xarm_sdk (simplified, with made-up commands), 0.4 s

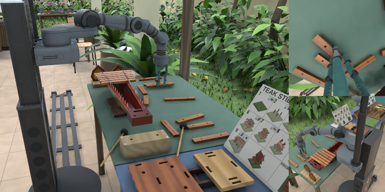R 684 193 32, 0 0 -100, -3 -100 0, 41. Base. Camera 82 -1355 614, 28 88 -38, 95 -30 0
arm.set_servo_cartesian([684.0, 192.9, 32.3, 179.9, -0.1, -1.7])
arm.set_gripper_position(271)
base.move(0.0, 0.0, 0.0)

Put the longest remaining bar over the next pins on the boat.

arm.set_servo_cartesian([659.6, 179.4, 106.1, 180.0, 0.0, -1.7])
arm.set_gripper_position(198)
base.move(0.0, -0.2, 0.0)
